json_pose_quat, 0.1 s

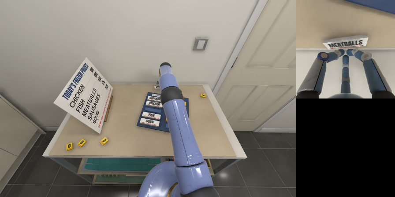R 821 50 54, 50 0 -87, 44 86 25, 7, tips 0 -12 147, 10 6 146, -10 6 147. Base. Camera 21 152 682, 70 1 -71, 1 -100 0
{"arm": {"position": [0.821, 0.050, 0.054], "rotation": [0.251, 0.254, 0.932, 0.066], "gripper": 0.007, "thumb": [0.000, -0.012, 0.147], "index": [0.010, 0.006, 0.146], "middle": [-0.010, 0.006, 0.147]}, "base": [0.000, 0.000, 0.000]}

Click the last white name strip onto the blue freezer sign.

{"arm": {"position": [0.821, 0.050, 0.041], "gripper": 0.008, "index": [0.010, 0.006, 0.147]}}
